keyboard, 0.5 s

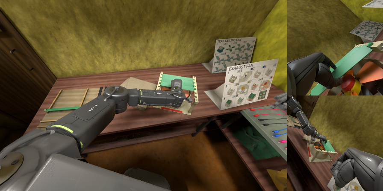R 519 331 230, -25 95 17, -46 -27 85, 0, tips 18 37 68, 15 40 104, 5 36 63, -8 34 56, -18 32 50. L 224 472 498, 16 78 60, -20 62 -76, 14, tips 13 -20 104, 13 -55 105, 5 -37 54, -8 -35 49, -18 -34 44. Base. Head 14 49. Camera 1414, 0 75 66, 100 0 0

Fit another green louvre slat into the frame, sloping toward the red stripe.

L> f1 s1 i3 e1 l1 z2 thumb -1 9 2 index -1 -9 1
